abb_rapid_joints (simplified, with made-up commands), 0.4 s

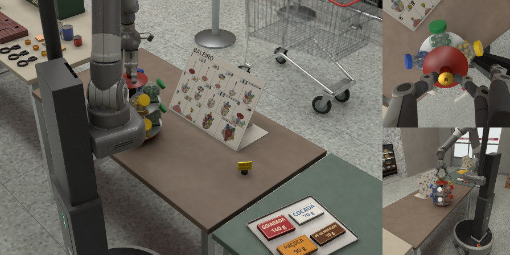R joints -53 13 5 120 -17 57 165, 289 362 331, -2 -3 -100, -52 -85 4, 30, tips 0 -29 175, 30 107 171, 0 25 178, -30 97 176. Torso joints 892. Base. Camera -460 -1587 1493, 38 72 -58, 88 -47 -1
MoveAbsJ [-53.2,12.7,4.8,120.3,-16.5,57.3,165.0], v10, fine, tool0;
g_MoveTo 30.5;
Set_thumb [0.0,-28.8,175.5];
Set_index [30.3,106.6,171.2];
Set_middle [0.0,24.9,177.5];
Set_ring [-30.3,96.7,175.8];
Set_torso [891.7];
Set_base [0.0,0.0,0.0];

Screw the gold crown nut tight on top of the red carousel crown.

MoveAbsJ [-53.3,12.7,4.8,120.3,-16.5,57.3,165.2], v10, fine, tool0;
g_MoveTo 38.8;
Set_thumb [0.0,-33.7,175.7];
Set_index [30.3,107.2,170.8];
Set_middle [0.0,29.4,178.0];
Set_ring [-30.3,96.5,176.0];
